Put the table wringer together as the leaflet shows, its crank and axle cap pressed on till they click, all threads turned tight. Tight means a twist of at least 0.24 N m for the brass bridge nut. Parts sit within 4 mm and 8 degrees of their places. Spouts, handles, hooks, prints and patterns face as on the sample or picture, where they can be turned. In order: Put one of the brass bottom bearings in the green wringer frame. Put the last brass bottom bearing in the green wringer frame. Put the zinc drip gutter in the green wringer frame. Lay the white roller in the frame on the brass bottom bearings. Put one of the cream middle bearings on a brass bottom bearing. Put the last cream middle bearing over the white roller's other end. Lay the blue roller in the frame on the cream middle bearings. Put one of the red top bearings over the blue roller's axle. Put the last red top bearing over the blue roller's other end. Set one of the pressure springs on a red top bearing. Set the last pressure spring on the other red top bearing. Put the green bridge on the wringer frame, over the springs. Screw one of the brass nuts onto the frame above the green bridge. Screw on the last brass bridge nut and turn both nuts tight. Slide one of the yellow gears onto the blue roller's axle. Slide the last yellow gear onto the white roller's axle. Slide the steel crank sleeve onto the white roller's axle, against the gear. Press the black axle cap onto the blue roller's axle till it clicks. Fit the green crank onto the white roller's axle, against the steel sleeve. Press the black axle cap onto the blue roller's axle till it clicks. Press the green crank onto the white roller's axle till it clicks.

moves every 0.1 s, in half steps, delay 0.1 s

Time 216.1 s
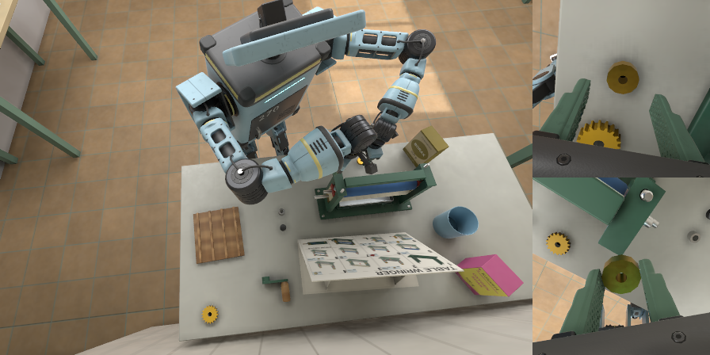C568 R554699335499600500438500422034e482658313 L600760379500600499511499401058e628676445

R524506434
R514522461
R505526489
R500522500
R499518501
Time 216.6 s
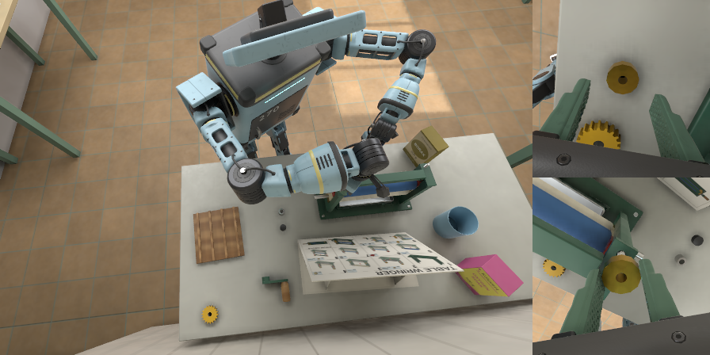C568 R558702323499600500438499422034e483661313 L600760379500600499511499401058e628676445

R500510500
hold
hold
hold
R500504500
R500508500
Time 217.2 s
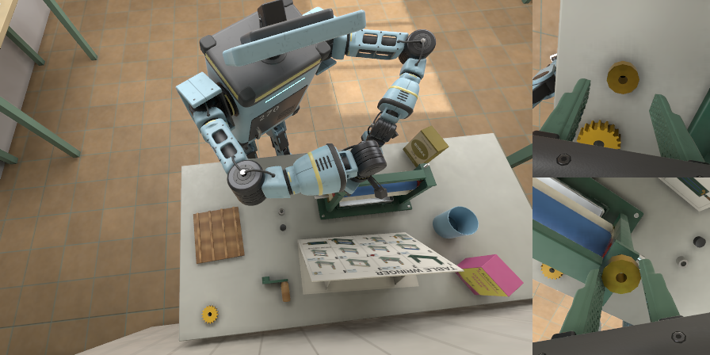C568 R558704323499600500438499422034e483662312 L600760379500600499511499401058e628676445

R500510500
R500508500
R500508500
R500510500
R501510499
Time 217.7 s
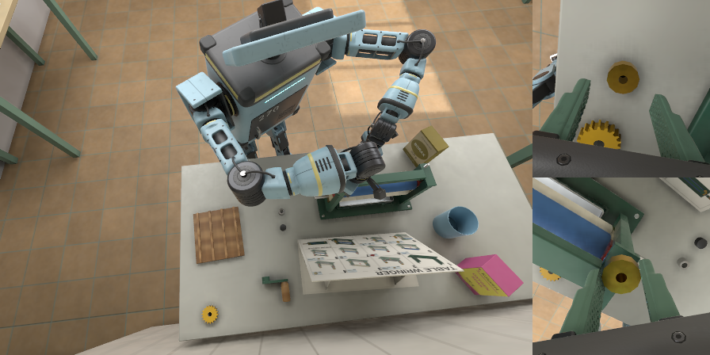C568 R558707323499600500438499422034e483663312 L600760379500600499511499401058e628676445

R501508499
R501506499
hold
hold
hold
